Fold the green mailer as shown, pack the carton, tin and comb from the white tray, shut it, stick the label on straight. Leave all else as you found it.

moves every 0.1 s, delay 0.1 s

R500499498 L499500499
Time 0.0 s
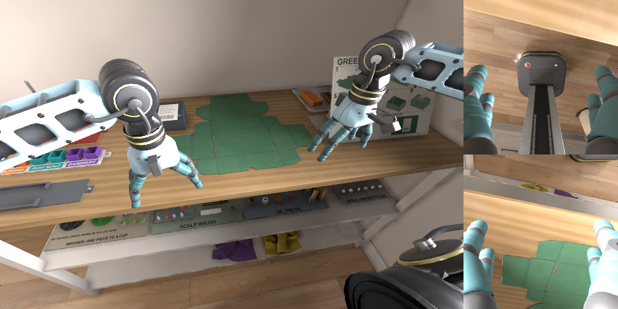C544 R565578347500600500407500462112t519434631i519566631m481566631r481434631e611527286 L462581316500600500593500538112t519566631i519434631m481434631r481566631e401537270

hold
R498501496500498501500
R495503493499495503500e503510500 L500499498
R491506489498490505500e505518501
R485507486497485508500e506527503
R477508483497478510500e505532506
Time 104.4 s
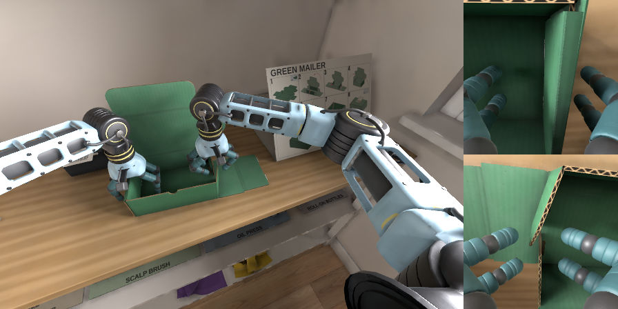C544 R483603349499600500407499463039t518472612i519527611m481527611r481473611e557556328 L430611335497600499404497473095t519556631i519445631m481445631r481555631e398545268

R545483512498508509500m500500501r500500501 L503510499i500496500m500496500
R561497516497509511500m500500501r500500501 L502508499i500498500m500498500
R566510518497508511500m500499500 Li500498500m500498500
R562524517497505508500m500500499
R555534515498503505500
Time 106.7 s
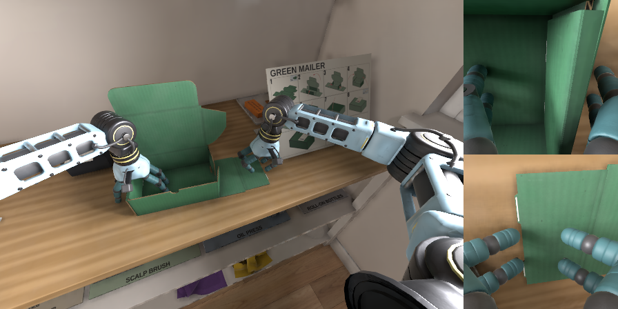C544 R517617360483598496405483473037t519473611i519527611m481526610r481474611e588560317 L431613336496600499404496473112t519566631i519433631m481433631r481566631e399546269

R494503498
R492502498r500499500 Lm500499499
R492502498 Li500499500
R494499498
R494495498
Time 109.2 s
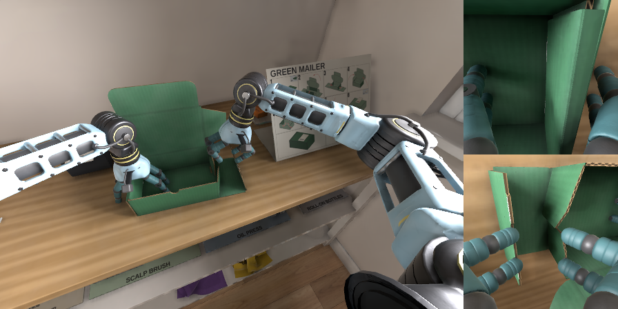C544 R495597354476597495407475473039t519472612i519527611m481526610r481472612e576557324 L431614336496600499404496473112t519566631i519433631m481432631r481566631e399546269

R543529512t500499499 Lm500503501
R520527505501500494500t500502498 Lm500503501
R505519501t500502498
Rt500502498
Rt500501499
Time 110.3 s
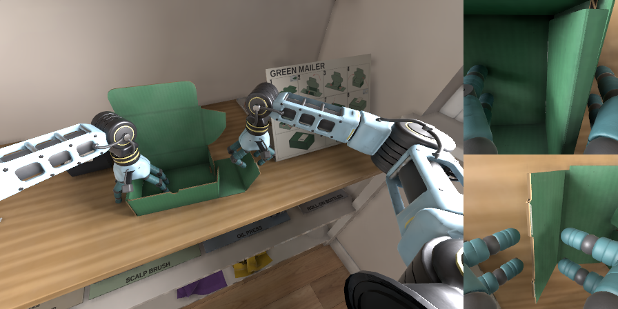C544 R510608359492600499404492473036t519474611i519526611m481526610r481474611e581558321 L431614336496600499404496473112t519566631i519434631m481433631r481566631e399546269

R494501499t500505499i500496499m500495499r500504499
R494500498t500505500i500495500m500494500r500505500
R495499498t500505500i500495500r500505500
R495498498t500505500i500495500m500495500r500505500
R494498498t500505500i500495500m500495500r500505500
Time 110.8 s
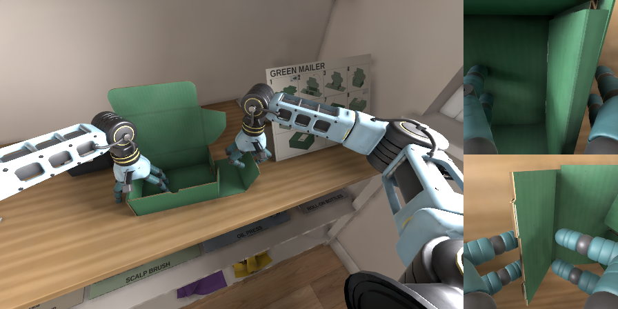C544 R508608358492600499404492473024t519481609i519520609m481518609r481480609e579558322 L431614336496600499404496473112t519566631i519434631m481433631r481566631e399546269

R494498498t500505500i500495500m500495500r500505500
R494498498t500499500i500495500m500495500r500505500
R495498499t500498500i500495500m500495500r500505500
R496499499i500495500m500495500r500505500
R497500499i500495500m500495500r500499500 Lm500505501
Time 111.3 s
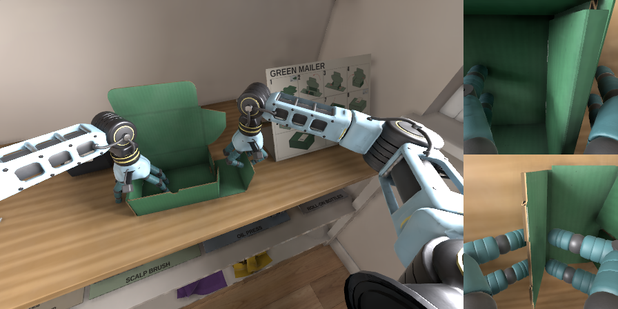C544 R505607357492600499404492473014t519484609i519513609m481512609r481486609e577558323 L431614336496600499404496473112t519566631i519434631m481434631r481566631e399546269

R497498499501500498500i500495500m500495500
R491487497502500492500i500495500m500495500
R483475495504500485500i500497500m500499500r500501500
R474467493505500481500t500504497i500496496m500495496r500508496 Lm500504502
R467466491506500480500t500508494i500491491m500491491r500513491e443473515
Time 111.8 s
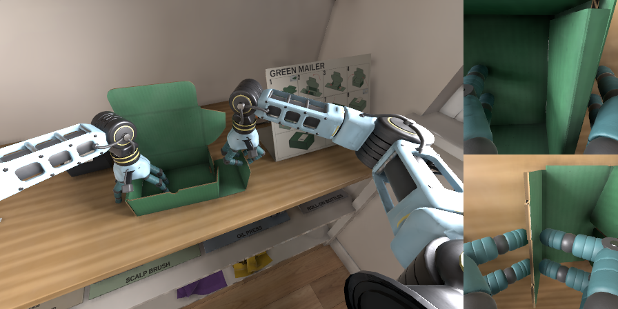C544 R502604356500600501404500472008t519483609i519507609m481505609r481485610e572556325 L431614336496600499404496473112t519566631i519435631m481434631r481566631e399546269

R462469489505500483500t500510492i500488488m500488487r500516487
R459474488504500487500t500507495i500490491m500489489r500513489e444463505 Le505503504
R458481488502500492500t500505497i500492493m500490491e448463500
R461487488502500495500r500513491e456466496
R473493492t500504497i500491492m500489490e469479496 Lm500504502
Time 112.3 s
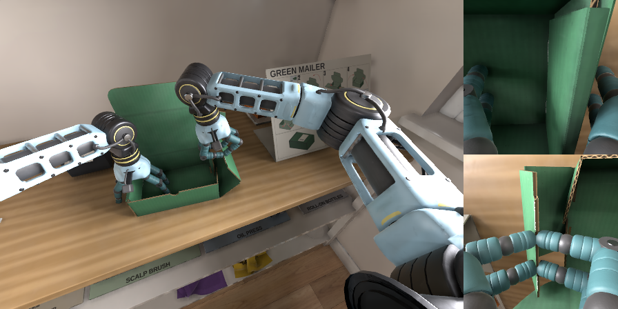C544 R488592352522597507406523474000t519489605i519503606m481503607r481489607e549544329 L432614336496600499404496474112t519566631i519434631m481434631r481566631e399547269

R485497495m500489488r500514490
Rm500488488
Ri500490491
Lm500505502
hold
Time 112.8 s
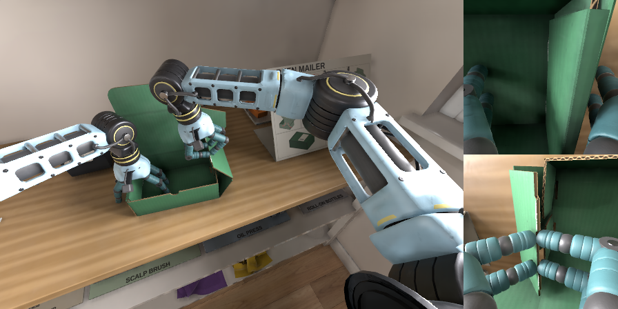C544 R481589350525596509407527474000t519489606i519504607m481504608r481488608e541538327 L431614336496600499404496473112t519566631i519434631m481434631r481566631e399547269

R504501500499500503500t500502499i500495496m500493494r500507496 Li500498499
R512501502498500505500t500501500i500500499m500500499r500501500
R522502505497500509500t500498500i500502500m500502500r500498500
R533504508496499512500t500496500i500504500m500504500r500496500
R539507510496499514500t500489501i500516500m500516499r500489500
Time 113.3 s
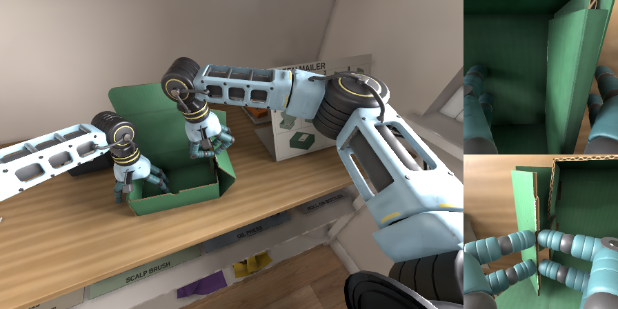C544 R485590351519598507406520474002t519487606i519506607m481506609r481487608e547538328 L432614336496600499404496474112t519566631i519434631m481433631r481566631e399547269

R541511511496500514500t500478511i500526508m500527506r500475509
R536496509494500520500t500484509m500523507r500479509 Li500499500
R527465507492500530500t500491506r500487508
R518450504492500531500r500499501
R511461502494500521500
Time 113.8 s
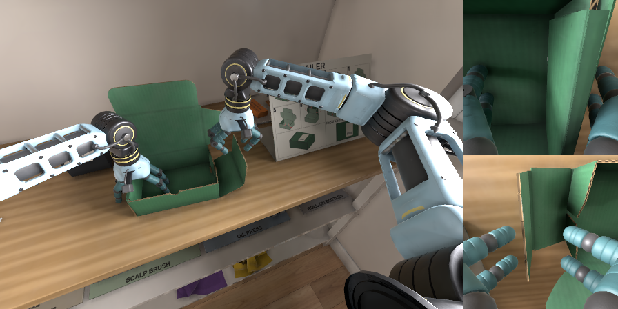C544 R499585355489599498404489473046t519468616i519530615m481531615r481466617e571542326 L432614336496600499404496473112t519566631i519434631m481434631r481566631e399547269

Ri500501501
R500494501
hold
R499499500500500500500
R503501500 Li500498499
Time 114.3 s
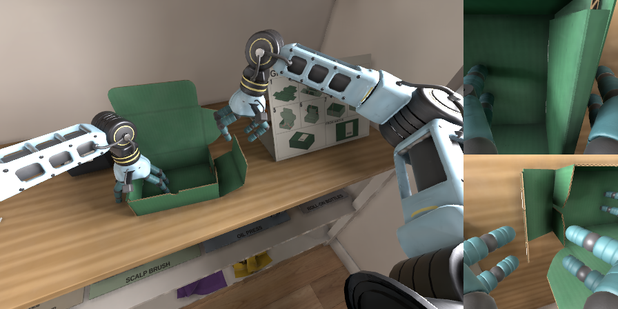C544 R500578356476597494407475474048t519468616i519532616m481532616r481468616e579542323 L432614336496600499404496473112t519566631i519434631m481434631r481566631e399547269

R518509505499500503500
R535519510498500506500
R546528513498500509500
R547534514498500511500 Li500498500
R534543510496500515500 Lm500506501
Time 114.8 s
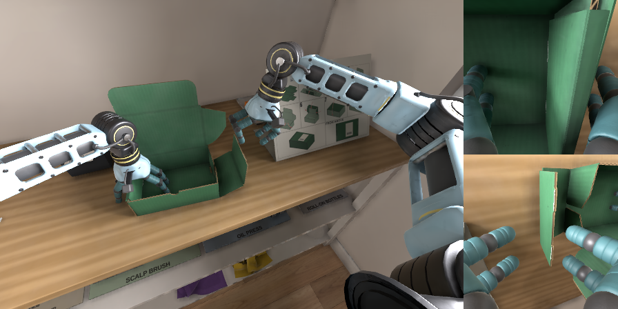C544 R511584359469595492409468474048t519468616i519532616m481532616r481468616e586545319 L431614336496600499404496473112t519566631i519434631m481434631r481566631e399547269

R515550505494500521500
R489545497492499529500
R468532491491500534500
R453515487491500535500 Lm500504502
R446503486492501532500e492517504
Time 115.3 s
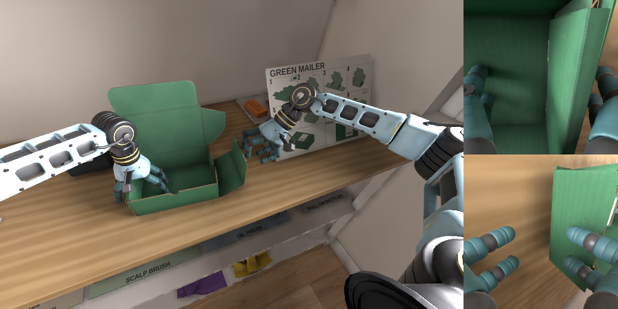C544 R509601359438576482427435478048t519468616i519532616m481532616r481468616e595554312 L431614336496600499404496474112t519566631i519434631m481435631r481566631e399547269

R443497485493501529500
R443496484494501523500 Li500497499
R450497486499500504500
R459499488504500485500i500501500 Lm500504502
R467500490508500471500
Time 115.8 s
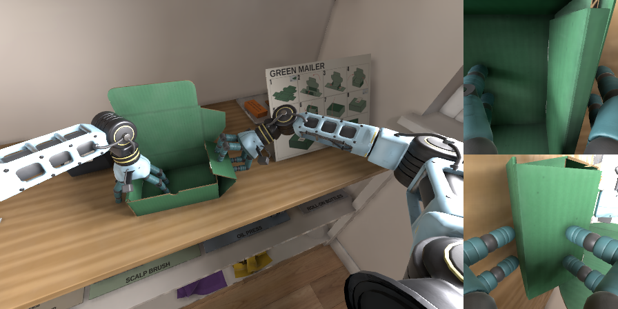C544 R487600353419555477448416484048t519468616i519532616m481532616r481468616e590561315 L431614336496600499404496474112t519566631i519434632m481434631r481566631e399547269

R473503492509501467500
R477506494509501468500 Li500497498
R481509496509501471500
R486510498506501480500
R492510499
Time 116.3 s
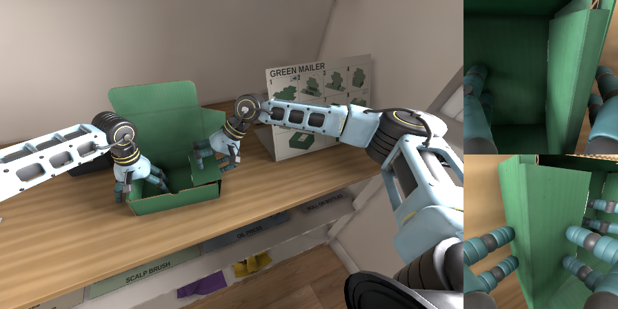C544 R478603350450585486418448476048t519468616i519532616m481532616r481468616e576553324 L431614336496600499404496473112t519566631i519434631m481434631r481566631e399547269

R497510499501500499500
R500510500499500504500
R501508500499500505500 Li500499500
R500504500
hold
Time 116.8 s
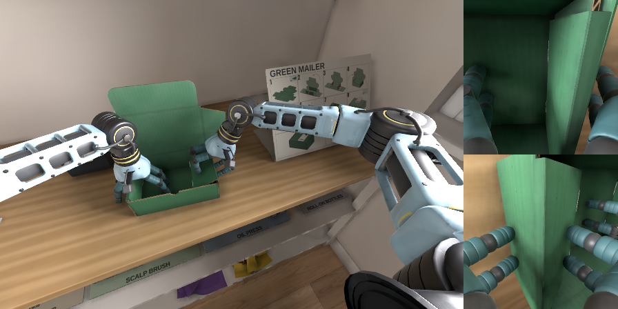C544 R477607350451586487417449476048t519468616i519532616m481532616r481468616e573553325 L431614336496600499404496473112t519566631i519433630m481434631r481566631e399547269

hold
R500504499501500495500m500494495 Li500500501
R500508499501499490500m500490493
R500510499502499486500t500502499i500496499m500498500r500504499 Li500501501
R500511500503500485500t500505498i500493498m500500502r500507498 Li500501500
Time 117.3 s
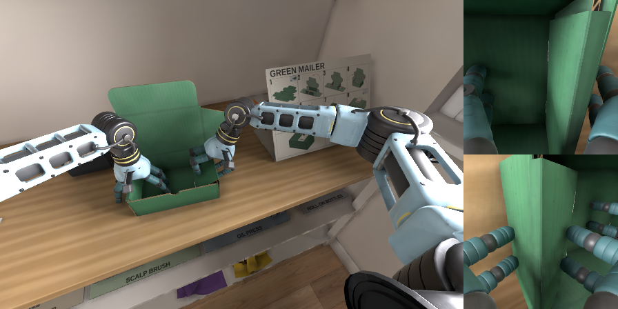C544 R477608350456589488415454475048t519468616i519532616m481527612r481468616e572553326 L431614336496600499404496473112t519566631i519433631m481434631r481566631e399547269

R501509500504500485500t500506498i500493497m500500503r500508497
R501508500504500485500m500498501
R502506500504500485500t500503499i500496498m500495498 Li500502500
R502506500504500485500t500502498i500496498m500494497r500504498
R503505501505500485500t500503498i500495498m500494497r500504498 Li500502501
